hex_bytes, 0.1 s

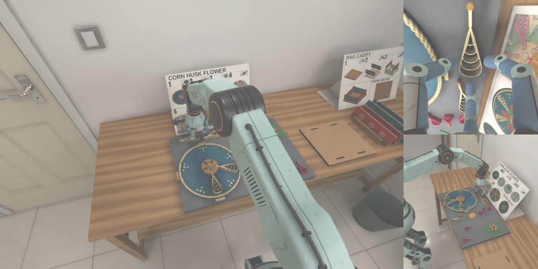R -31 706 605, 1 100 0, 20 0 98, 46, tips 0 -31 147, 27 16 147, -27 16 146. Base. Camera 755, 0 76 65, 100 0 0

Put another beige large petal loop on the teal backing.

802800826800800800AC1800800800800800800800800800800800800
